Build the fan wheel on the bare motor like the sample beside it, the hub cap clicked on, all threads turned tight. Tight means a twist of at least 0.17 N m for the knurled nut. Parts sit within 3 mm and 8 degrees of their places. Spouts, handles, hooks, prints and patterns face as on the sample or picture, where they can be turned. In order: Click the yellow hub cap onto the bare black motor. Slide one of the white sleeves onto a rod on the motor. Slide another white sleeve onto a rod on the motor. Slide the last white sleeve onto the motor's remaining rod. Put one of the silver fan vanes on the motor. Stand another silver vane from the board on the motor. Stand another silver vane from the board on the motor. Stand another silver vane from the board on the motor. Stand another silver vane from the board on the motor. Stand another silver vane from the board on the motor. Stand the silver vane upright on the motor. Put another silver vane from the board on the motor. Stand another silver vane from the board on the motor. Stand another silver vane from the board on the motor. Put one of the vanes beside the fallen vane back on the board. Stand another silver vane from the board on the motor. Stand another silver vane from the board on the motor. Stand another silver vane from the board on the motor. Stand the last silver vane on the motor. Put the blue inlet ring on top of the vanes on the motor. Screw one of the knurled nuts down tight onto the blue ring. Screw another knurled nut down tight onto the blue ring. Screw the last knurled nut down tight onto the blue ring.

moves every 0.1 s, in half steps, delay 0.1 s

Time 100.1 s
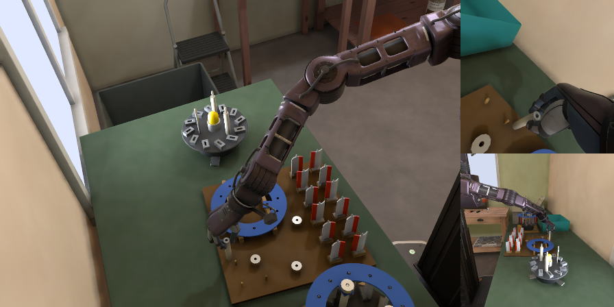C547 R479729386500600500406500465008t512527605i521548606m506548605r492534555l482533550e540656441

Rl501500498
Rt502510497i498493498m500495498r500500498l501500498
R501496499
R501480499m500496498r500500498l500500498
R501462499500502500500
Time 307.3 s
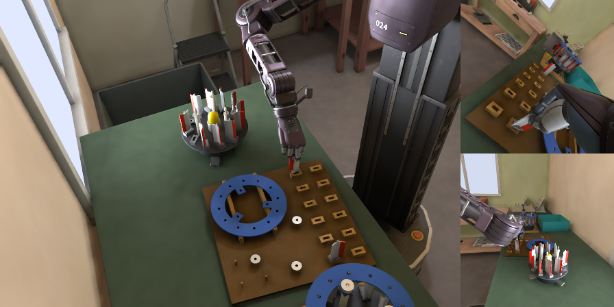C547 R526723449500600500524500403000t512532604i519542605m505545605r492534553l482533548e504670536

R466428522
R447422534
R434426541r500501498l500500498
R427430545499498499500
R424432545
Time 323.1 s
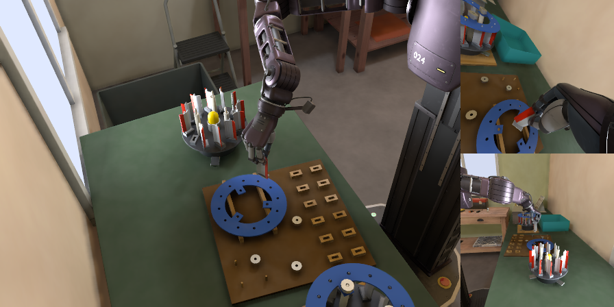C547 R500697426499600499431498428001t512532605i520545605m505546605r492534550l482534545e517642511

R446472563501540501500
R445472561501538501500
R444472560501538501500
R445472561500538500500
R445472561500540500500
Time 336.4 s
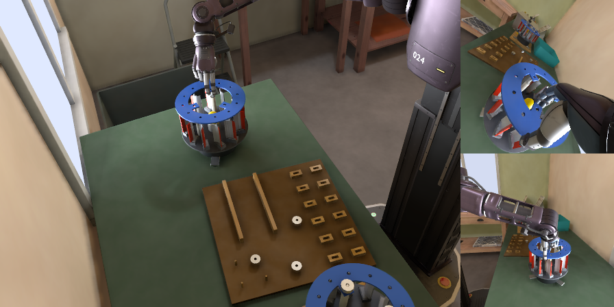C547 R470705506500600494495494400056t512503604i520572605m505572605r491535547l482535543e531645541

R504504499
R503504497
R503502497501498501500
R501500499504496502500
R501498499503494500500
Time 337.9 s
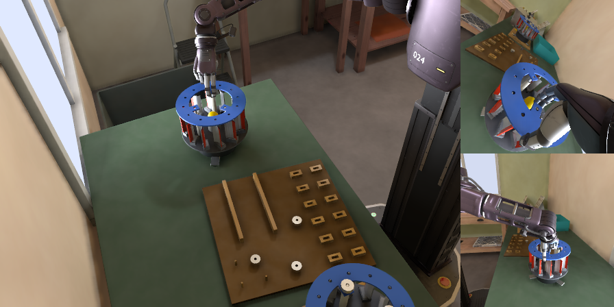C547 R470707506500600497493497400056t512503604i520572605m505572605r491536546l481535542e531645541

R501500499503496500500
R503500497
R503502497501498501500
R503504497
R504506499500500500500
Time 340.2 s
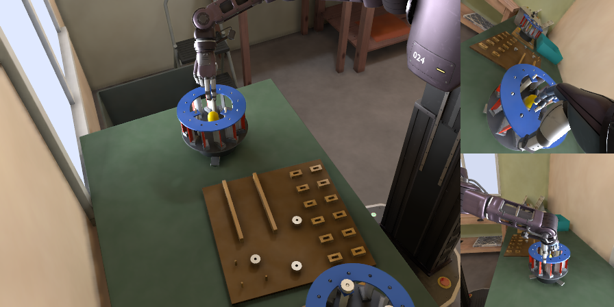C547 R470707506500600499495499400071t512497604i520580606m505579605r491536547l481535543e531644541

R509456461500508500500m500501500r500499504l501499503
R514470431500514500500
R520482406500520500500r500500502l500500501
R522492393500522500500
R524498389500522500500l500500501
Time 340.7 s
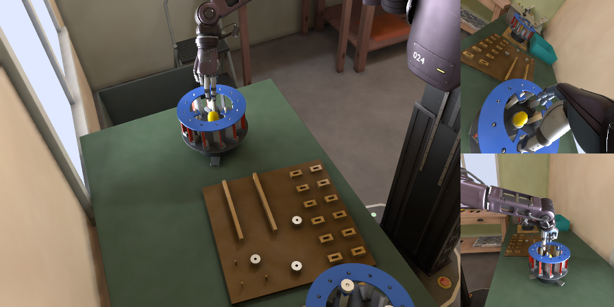C547 R473700490499600499484499401073t513497604i520582605m505582605r492534552l482533547e532641542

R524506389500522500500r500500502l500500501
R522510390500522500500l500500501
R522516393500524500500r500500502l500500501e471502458
R522524396499524499500l501500501e467502448
R522530396497522500500l501500501e466506441
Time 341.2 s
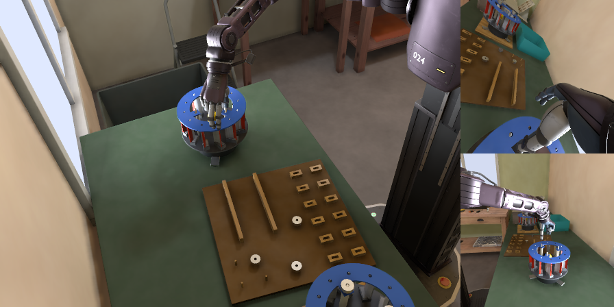C547 R479702462499600500465500406073t513497604i520582605m505582605r492534555l482533549e525641533

R522534396500522500500
R522534396500522500500l500500501
R522534396500522500500
R521534397500522500500
R521534400499522501500
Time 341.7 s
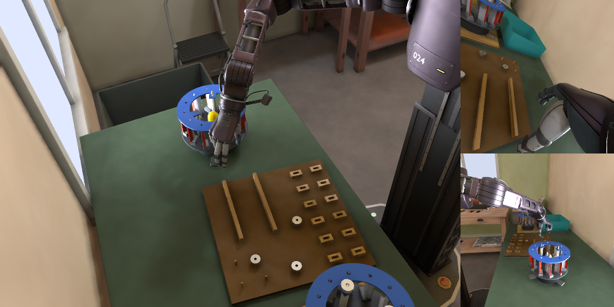C547 R484712435500600500448500415073t513497604i520582605m505582605r492534556l482533550e518647513

R521534400499522501500
R521534400500522500500
R522536396500522500500
R522536396500522503500e512534391
R521536397500522503500
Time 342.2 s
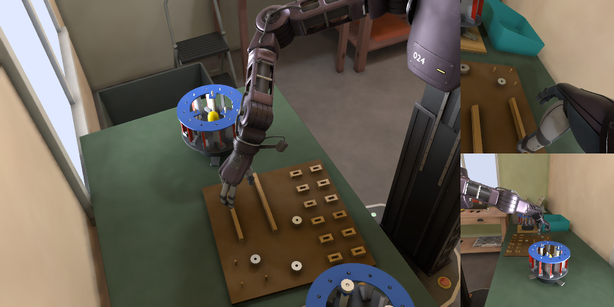C547 R489721409500600500432500427073t513497604i520582605m505582605r492534556l482533550e518658487

R521534400500522500500
R522540401500522500500
R519544410499518501500
R514548437500512503500
R508542465500508503500
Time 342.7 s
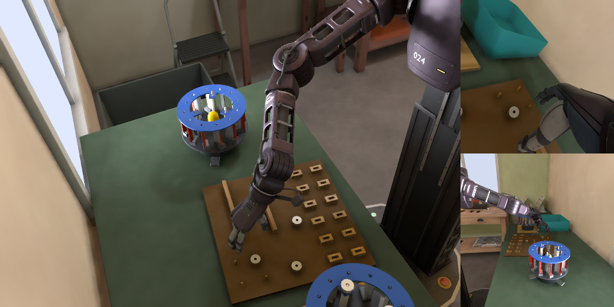C547 R494732384500600500420500440073t513497604i520582605m505582605r492534556l482533550e530666459

R503526489
hold
R501500501500500500500
hold
hold
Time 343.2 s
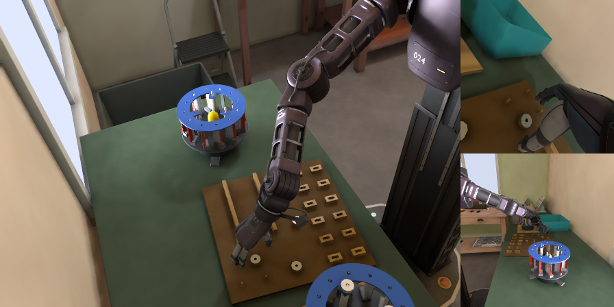C547 R495737382500600500419500442073t513497604i520582605m505582605r492534556l482533550e534668456

R503514500t500506500i500494500m500494500
R503528500t500512500i500488500m500488500
R503534500t500512500i500488500m500488500
R503528500t500503500i500499500m500499500
R503516500t500509500i500496500m500496500r500500499l500500499
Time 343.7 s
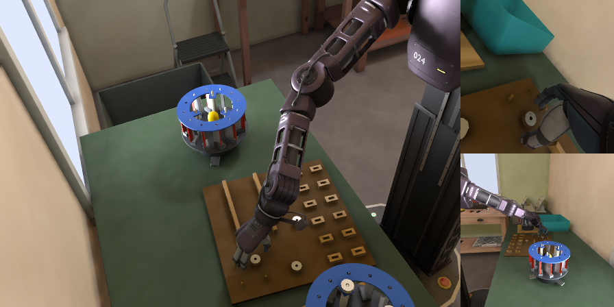C547 R495742382500600500419500442050t513508605i520570605m505570605r492534556l482533550e538671453

Rt500502500i500498500m500498500r500500499l501500500
Rt500509499i500494499m500493499r500500499l500500499
Rt500503500i500498500m500498500r500500501l500500501
Rt500498500r500500501
Rt500503500i500495500m500495500
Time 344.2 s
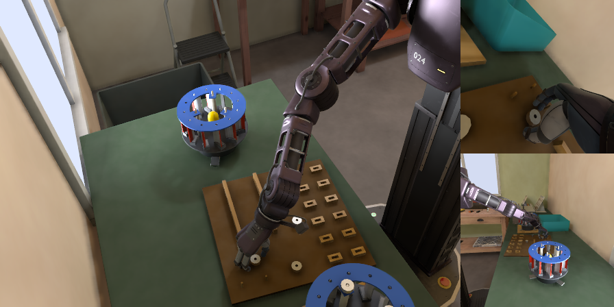C547 R495744382500600500419500442040t513514604i520567605m505567605r492534556l482533550e538671452

Ri500495500m500495500
Ri500495500m500495500
Rt500504500i500495500m500495500
Ri500495500m500495500
Rt500503500i500495500m500495500
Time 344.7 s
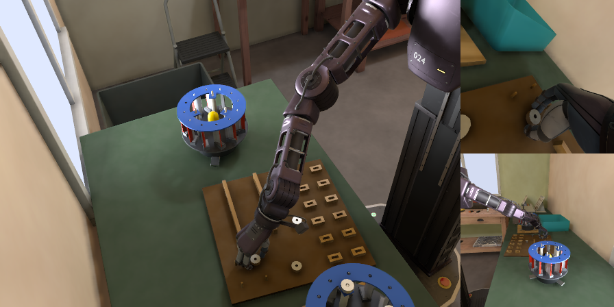C547 R495744382500600500419500442027t513519604i520559605m505559605r492534556l482533550e538671452

Rt500504500i500495500m500495500
Rt500504500i500495500m500495500
Rt500504500i500495500m500495500
Rt500499500i500499500m500497500
Rt500505499i500498499m500498499r500500499l500500499
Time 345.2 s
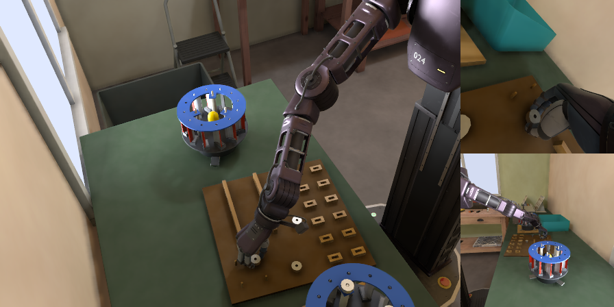C547 R495744382500600500419500442020t513521605i520554606m505553606r492534556l482533550e538671452

Rt501511497i499496498m500497498r500500497l501500498
Rt501516496i499494498m500495497
Rt501514496l501500498
Ri499493498m499494497r500500498l500500498
Rm499494498r500500498
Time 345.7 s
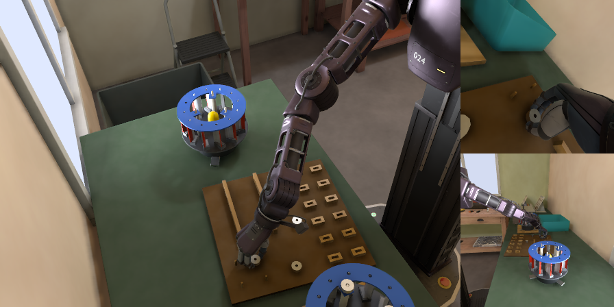C547 R495744382500600500419500442017t513523604i520554605m505553605r492534553l482533547e538671452

R501486507500498500500r500500498l500500498
R500464517500494500500e458478543
R495448541500486500500r500500498l501501498
R491442569500474500500
R488442592500466500500
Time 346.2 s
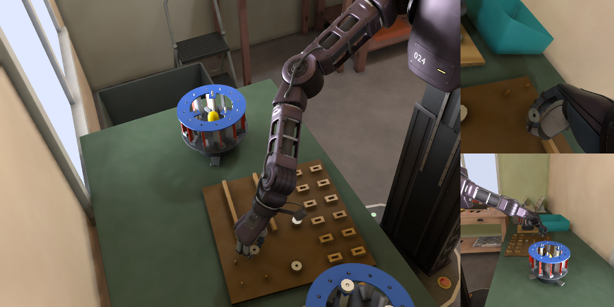C547 R494735389499600500425500434016t512524604i520554605m505551604r492534550l483534545e527666466

R489448602500462500500i499491498m500497499r500501498l500500498
R491454603500462497500e461450618
R489454602500462497500t502512497i498489497l499501499e472444613
R487454602501462499500e482444603
R487454602500460500500t503512497r500501499e492446599
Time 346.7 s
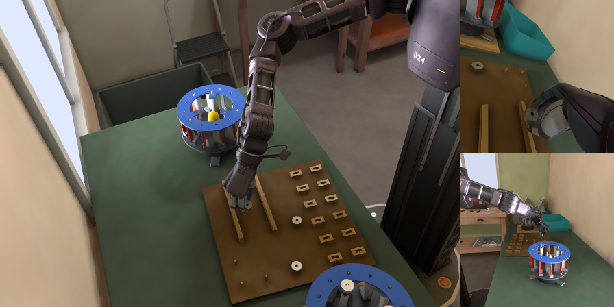C547 R490723416500600500451500413014t512525604i521555606m505549604r492535548l481535543e517654496

R488454603500460500500
R488454603500462500500
R487454602501462499500
R487454602501460499500
R487452602500460500500
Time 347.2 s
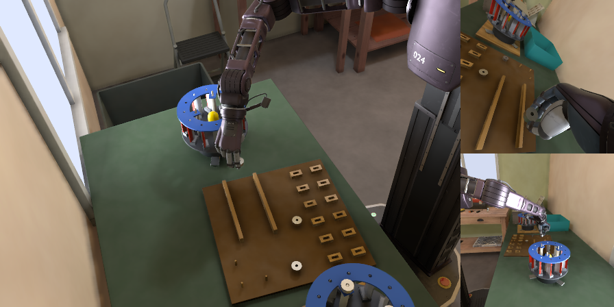C547 R486712442500600501483501401014t512525604i521555606m505549604r492535547l481535543e519645519

R487454602500460500500t504512497i498488496m500499500r499501500
R488454603500460500500
R486454604499460499500
R485458603500460500500
R487464602501462499500
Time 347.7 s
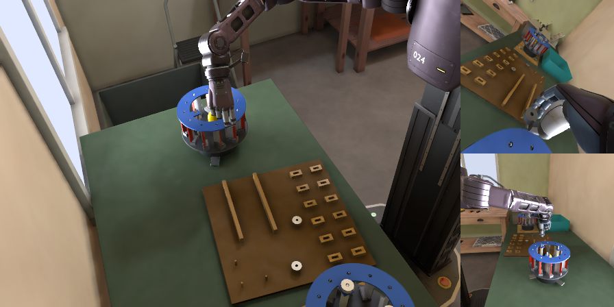C547 R481700469499600500518500402014t513525604i521554606m505549604r491536547l481535543e525643532

R490484585501468499500e503488509
R493510556500478500500i497488496m501500500e500502500
R495520527500488500500e496508493
R500514508t503510497m500502501
Rt502508498i499490497m500503501
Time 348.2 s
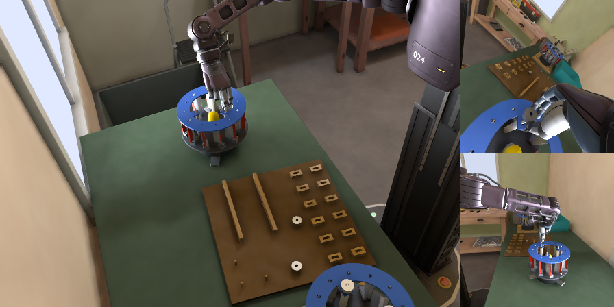C547 R479701482500600500535500406014t513525604i520555606m505549604r491536547l481535543e525643533

hold
Rt502506499i499492498m500499499
Rt502505499i499493498
Rr500499501l501499501
hold
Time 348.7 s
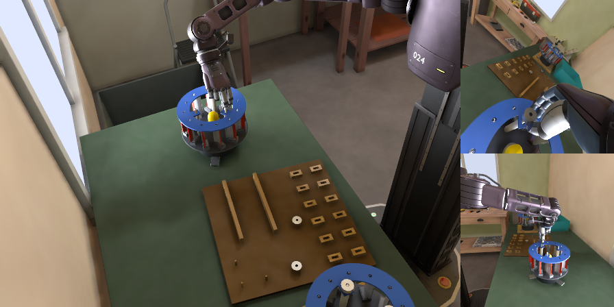C547 R479701482500600500535500406016t513523605i520554606m505549604r491536548l482534544e525643533

Rr500499501
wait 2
R512500489500500494500
R519502479503500489500
R523504475503500486500
R523506475502500484500
R520514481502500487500
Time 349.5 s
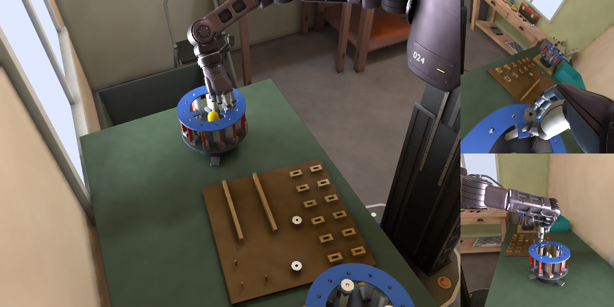C547 R483702479508600501535499406016t513523605i520554606m505549604r491535548l482534544e524644530

R513524488500500492500
R507524493
R503518497
hold
R504502499
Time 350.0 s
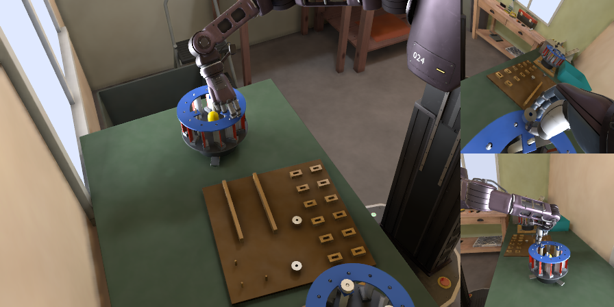C547 R485707476513599502535497406016t513523605i520554606m505549604r491535548l482534544e523647528

hold
R503500500
Rt501507498r500500501l500500501
Rt501503499i499497499
Rt500499500i500499500r500500499l500500499
Rt500498500i500502500m500502500r500500499l500500499
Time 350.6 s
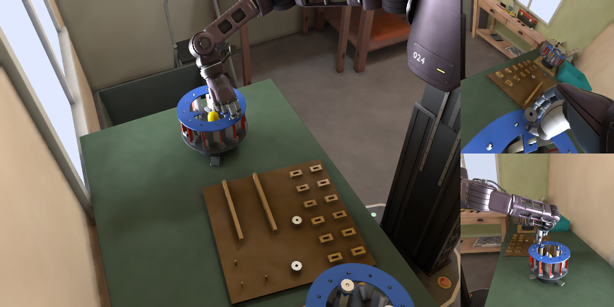C547 R485707477513599502535497406016t513523604i520555606m505549604r491535549l482534545e523647528

Rt500496500i500504500m500505500
Rt500490500i500511500m500513501r500500502l500500501
Rt500492500i500509500m500512501r500499504l500500503
Rt500495500m500509501r500499503
Rt500499500l501498503
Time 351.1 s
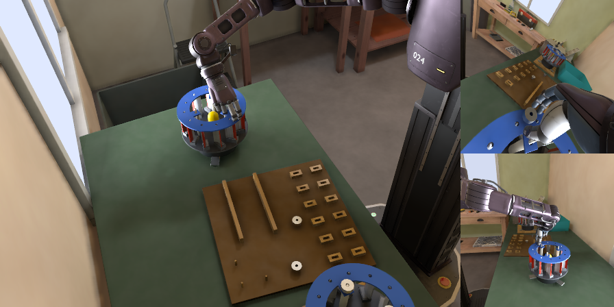C547 R485707477513599502535497406037t513514604i520565606m505562605r491534551l481534546e523647528

Rr500500502l501499503
Rm500501500
Ri500499500r500500502
Rr500500502l500500501
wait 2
R504496499501500501500
R506496500500500506500
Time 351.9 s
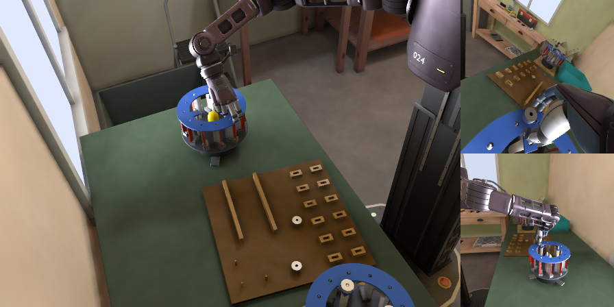C547 R485707477513599502535497406038t513514604i520564606m505564605r491534555l482533550e523646528

R506496500498500507500
R507498502498500507500
R507498502498500507500
R507498502500500508500
R504498502500500508500
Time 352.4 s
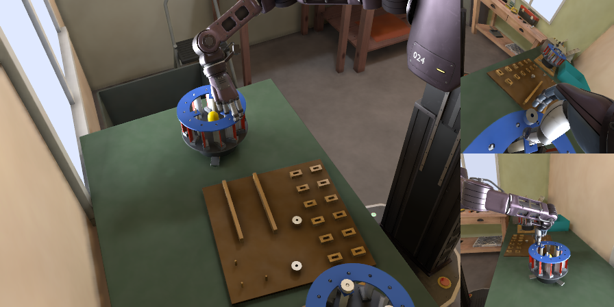C547 R486707477507600501535498406038t513514604i520564606m505564605r491534555l482533550e525645532

R506498500498500507500
R507498502498500507500
R507498502498500507500
R506498500500500506500
hold
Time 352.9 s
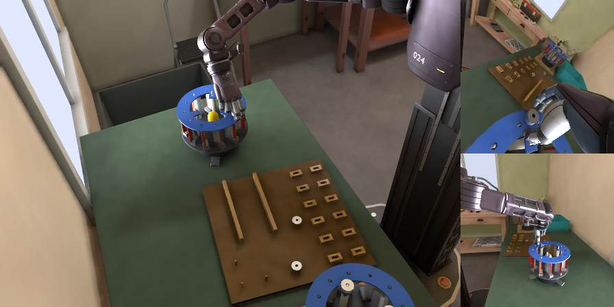C547 R487707478501600500535500406038t513514604i520564606m505564605r491534555l482533550e527645535

hold
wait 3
R504502499
R504506499500498500500
hold
hold
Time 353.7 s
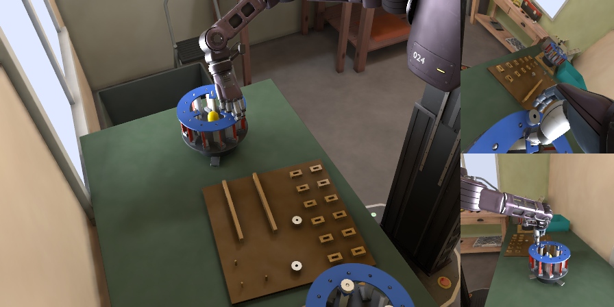C547 R487708478500600500536500407038t513514604i520564606m505564605r491534555l482533550e527645535

hold
Rt500505500i500493500m500495500
hold
Rt500505500i499493499m500495500
Rt500504500i499493499m500495500
Rt500504500i500494500m500495500
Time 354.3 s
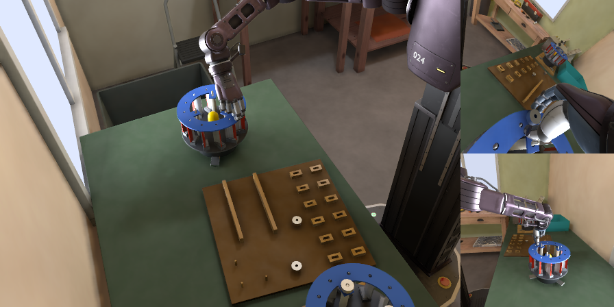C547 R487708478500600500536500407027t513519605i520557605m505559605r491534555l482533550e527645535

Rt500504500m500495500
Rt500502500i500501500m500495500
Rt500499500m500495500
Rm500497500
Rt500507498i500496499m500499499
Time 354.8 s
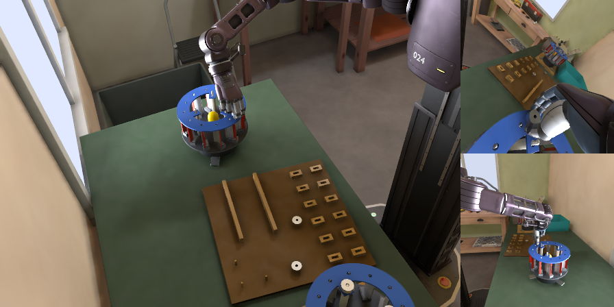C547 R487708478500600500536500407021t513519605i520554605m505552606r491534555l482533550e527645535

Rt500510498i500495499r500500498l501501498
Rm500499499
Ri499495499m500497498r500500498l501500498
Rt501509498i499494499m500496498r500500498l500500498
Rm500496498r500500498
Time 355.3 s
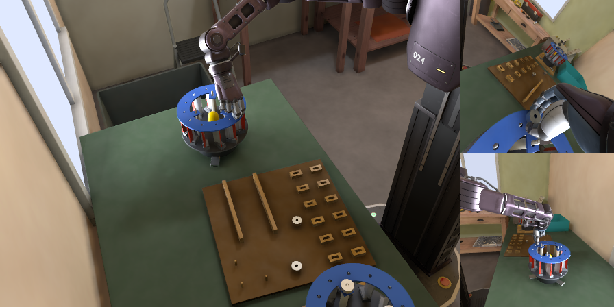C547 R487708478500600500536500407018t512522604i520553605m505553605r492534553l482533548e527645535

Rr500500498l500500498
Rr500500498
Rt502510498r500500498l500501498
hold
R501496499r500501498l500501498
